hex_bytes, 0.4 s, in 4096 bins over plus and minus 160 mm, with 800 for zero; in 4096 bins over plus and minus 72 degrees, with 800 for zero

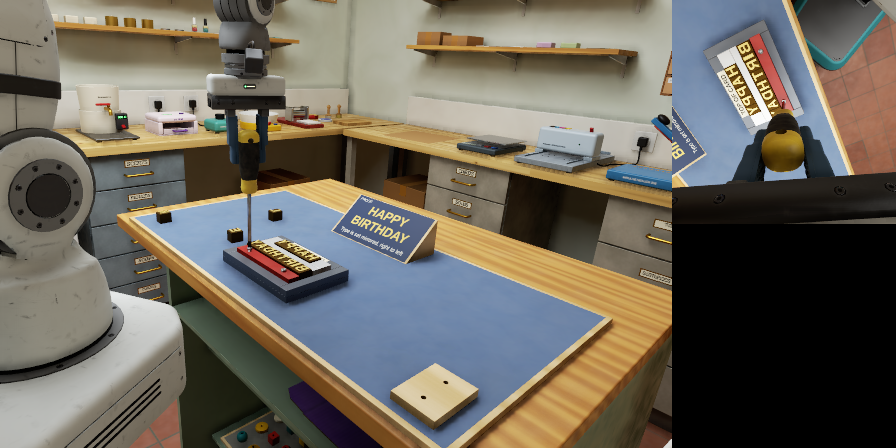R -133 154 741, 1 100 0, -92 1 -38, 31. Base. Camera 360, 2 33 94, 100 -5 0

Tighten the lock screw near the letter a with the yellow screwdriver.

7F881A7BB7FE7FEB33CD0800800800
